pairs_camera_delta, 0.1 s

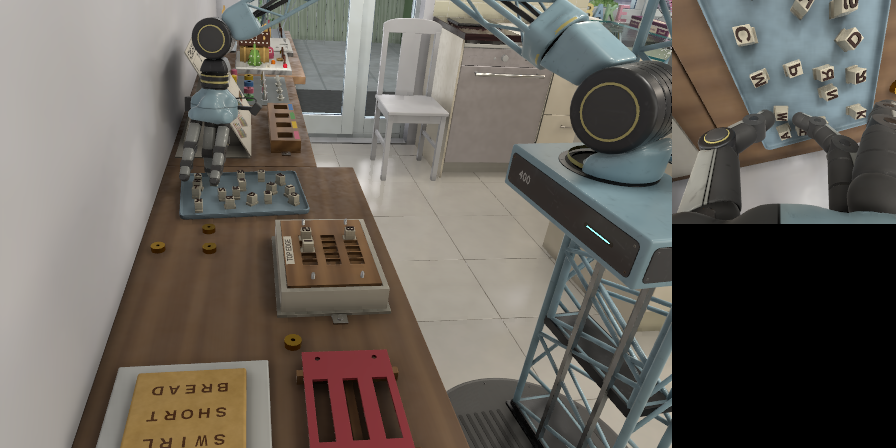R -274 -131 1222, -8 92 37, -6 37 -93, 23, tips 0 -24 176, 30 119 162, 0 22 178, -30 124 157. Base. Camera 545, 7 -87 -48

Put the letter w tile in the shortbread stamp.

position x=-3 y=+9 z=+7 rotation rx=+0.2 ry=+0.0 rz=+0.2 grip=+1 thumb thumb_x=+0 thumb_y=+0 thumb_z=+0 index index_x=+0 index_y=+6 index_z=-6 middle middle_x=+0 middle_y=-1 middle_z=+0 ring ring_x=+0 ring_y=+0 ring_z=+0
